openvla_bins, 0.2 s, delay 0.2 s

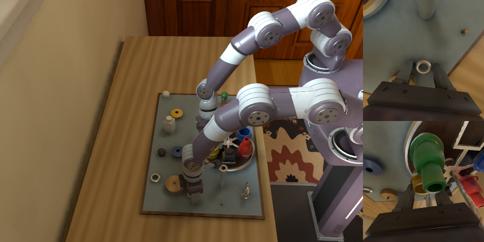R 115 94 1235, 12 91 39, 98 -18 12, 49. L 40 255 1173, 2 66 75, 20 74 -65, 53. Base. Camera 1873, -3 -66 -75

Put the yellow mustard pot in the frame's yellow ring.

128 128 128 128 128 128 162 128 128 128 128 128 128 63 128 128 128
